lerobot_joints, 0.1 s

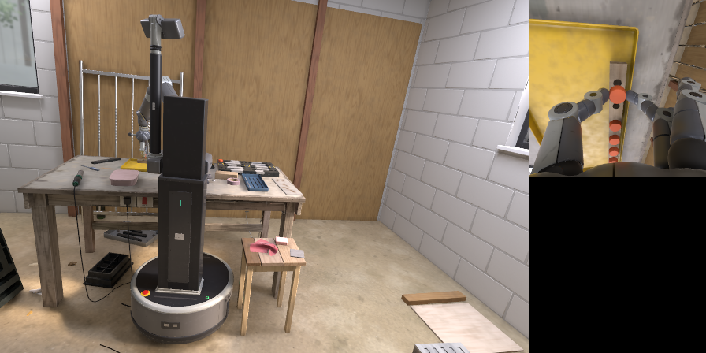R joints -49 46 -9 83 -9 55 15, 549 432 71, 8 1 -100, 99 15 8, 25, tips 0 -26 175, 30 107 171, 0 23 177, -30 104 172. Torso joints 716. Base. Camera -1557 -324 600, 96 -6 -28, -3 -99 11
{"j1.pos": -48.9, "j2.pos": 46.0, "j3.pos": -9.5, "j4.pos": 83.5, "j5.pos": -9.0, "j6.pos": 55.2, "j7.pos": 15.5, "grip.pos": 16, "thumb_x.pos": 0.0, "thumb_y.pos": -25.6, "thumb_z.pos": 175.2, "index_x.pos": 30.3, "index_y.pos": 106.7, "index_z.pos": 171.1, "middle_x.pos": 0.0, "middle_y.pos": 22.6, "middle_z.pos": 177.5, "ring_x.pos": -30.3, "ring_y.pos": 103.7, "ring_z.pos": 172.2, "t1.pos": 715.6, "forward.pos": 0.0, "left.pos": 0.0, "turn_left.pos": 0.0}

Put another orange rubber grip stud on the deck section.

{"j1.pos": -46.8, "j2.pos": 40.8, "j3.pos": -9.6, "j4.pos": 89.5, "j5.pos": -9.1, "j6.pos": 54.2, "j7.pos": 13.2, "grip.pos": 7, "thumb_x.pos": 0.0, "thumb_y.pos": -10.2, "thumb_z.pos": 169.9, "index_x.pos": 30.3, "index_y.pos": 107.7, "index_z.pos": 170.1, "middle_x.pos": 0.0, "middle_y.pos": -2.1, "middle_z.pos": 167.4, "ring_x.pos": -30.3, "ring_y.pos": 97.9, "ring_z.pos": 175.7, "t1.pos": 715.7, "forward.pos": 0.0, "left.pos": 0.0, "turn_left.pos": 0.0}
